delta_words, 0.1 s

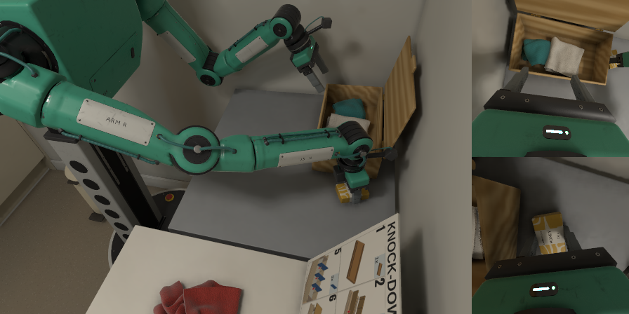R 226 780 567, 12 99 2, 12 1 -99, 51. L 187 606 870, 50 85 -15, -29 0 -96, 90. Camera 1616, -9 72 68, 99 13 0

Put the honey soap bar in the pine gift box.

R up 1 close 6 L right 7 up 10 near 4 tipaway 0
